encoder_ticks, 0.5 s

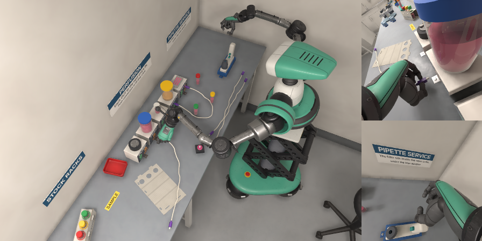R joints 82 76 -50 108 74 -76 62, 551 -333 260, 15 34 -93, 91 -42 0, 16, tips 17 25 106, 17 69 108, 6 43 74, -10 40 66, -22 39 59. L joints 74 55 -67 80 42 -92 117, 603 441 32, 22 -7 -97, 2 -100 8, 2, tips 18 -34 106, 18 -58 108, 6 -45 63, -10 -42 56, -22 -42 51. Torso joints 215. Base. Camera 38 1167 1594, 28 -48 -83, -88 -47 -3
2983,2914,1480,3280,2886,1178,2748,16,17,25,106,17,69,108,6,43,74,-10,40,66,-22,39,59,2887,2676,1284,2954,2520,1004,3381,2,18,-34,106,18,-58,108,6,-45,63,-10,-42,56,-22,-42,51,215,0,0,2048

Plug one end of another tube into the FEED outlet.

2983,2914,1480,3279,2886,1178,2747,16,16,25,106,17,69,108,6,43,74,-10,40,66,-21,40,59,2894,2655,1284,2923,2513,1010,3372,0,19,-44,101,20,-48,102,6,-45,62,-11,-42,57,-21,-41,51,215,0,0,2048
